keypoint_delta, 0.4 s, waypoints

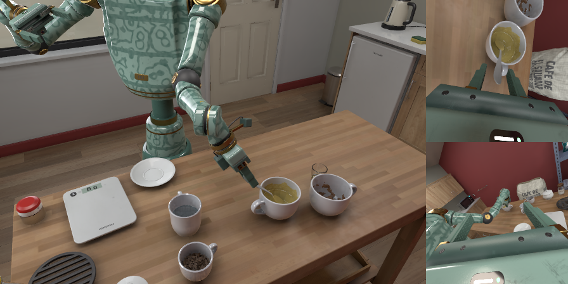R -467 246 941, 86 7 -50, -49 34 -80, 110. L 101 573 648, 54 84 -8, 31 -28 -91, 44. Camera 697, 0 57 82, 100 0 0

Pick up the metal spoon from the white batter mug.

R500500500 L488512494542468540515492477
